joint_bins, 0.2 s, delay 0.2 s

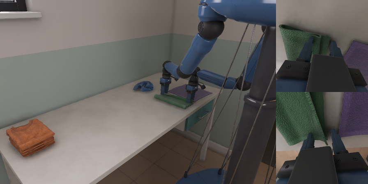R joints -33 6 93 5 -99 8, 400 20 828, -5 8 -100, 45 -89 -9, 46. L joints -11 33 54 -4 -90 38, 601 129 828, -4 8 -100, 45 -89 -9, 46. Torso joints 727. Base. Camera -706 913 1484, 84 -36 -40, -38 -92 2

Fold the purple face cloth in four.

128 128 128 128 128 128 126 128 127 129 129 128 128 124 128 128 128 128
